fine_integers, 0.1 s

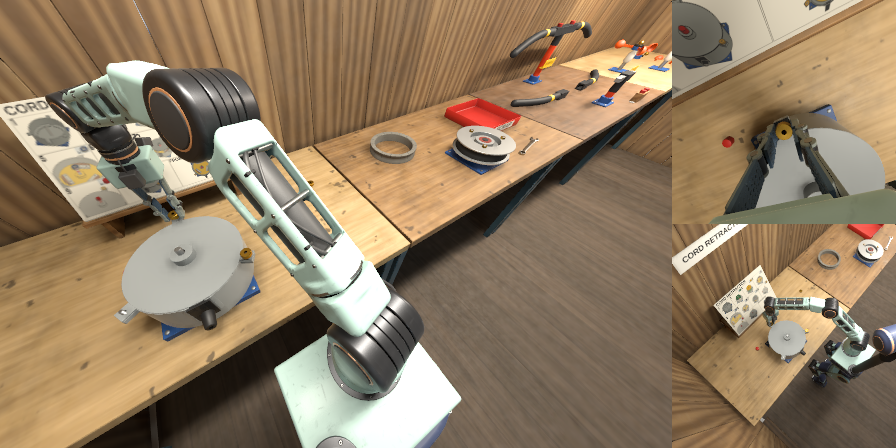R 588 263 1002, 0 0 -100, -16 -99 0, 25. Base. Camera -14 95 1462, 54 -34 -77, -52 -85 0
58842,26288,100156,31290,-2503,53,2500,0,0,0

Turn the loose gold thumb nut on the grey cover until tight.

58705,26253,100157,29515,-10670,39,1918,-7,8,1
